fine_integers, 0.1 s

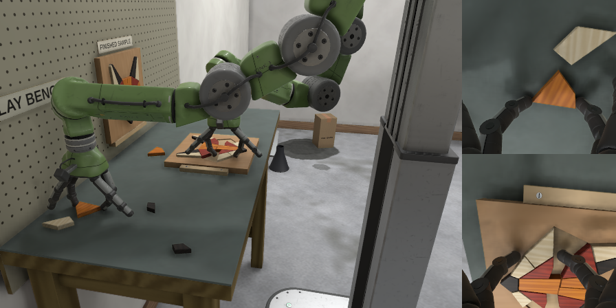R 370 -35 34, 0 0 -100, 99 13 0, 126, tips 18 -103 129, 18 104 128, -18 31 147, -18 -33 147. L 600 288 16, 0 0 -100, 100 2 0, 126, tips 18 92 138, 18 -101 130, -18 -16 147, -18 57 147. Base. Camera 142 895 449, 20 -90 -39, -98 -22 0
37016,-3517,3410,20723,23603,-53,12610,1836,-10315,12862,1842,10398,12784,-1842,3116,14700,-1842,-3275,14702,60042,28835,1573,-22040,-22379,18,12610,1842,9173,13760,1842,-10134,13036,-1842,-1607,14748,-1842,5669,14708,0,0,0

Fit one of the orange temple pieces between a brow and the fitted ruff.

37029,-3517,3402,20723,23603,-54,12610,1836,-10309,12868,1842,10351,12738,-1842,3204,14699,-1842,-3267,14706,60040,28836,1552,-22040,-22378,15,12610,1842,9182,13753,1842,-10362,12808,-1842,-1277,14676,-1842,5277,14710,-2,6,0
